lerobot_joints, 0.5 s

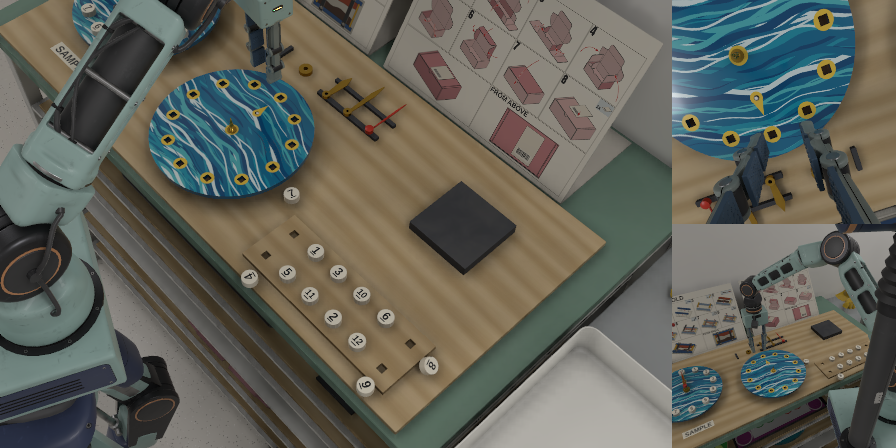R joints -18 48 37 85 -32 58 -132, 444 382 120, -1 0 -100, -27 96 0, 36. Torso joints 427. Base. Camera 187 -651 1192, 20 53 -83, 94 -35 0
{"j1.pos": -18.3, "j2.pos": 48.1, "j3.pos": 37.4, "j4.pos": 85.4, "j5.pos": -31.6, "j6.pos": 58.0, "j7.pos": -131.9, "grip.pos": 26, "t1.pos": 427.1, "forward.pos": 0.0, "left.pos": 0.0, "turn_left.pos": 0.0}

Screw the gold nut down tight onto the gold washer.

{"j1.pos": -26.5, "j2.pos": 65.2, "j3.pos": 33.3, "j4.pos": 56.1, "j5.pos": -32.6, "j6.pos": 66.7, "j7.pos": -132.1, "grip.pos": 26, "t1.pos": 427.2, "forward.pos": 0.1, "left.pos": 0.1, "turn_left.pos": 0.0}
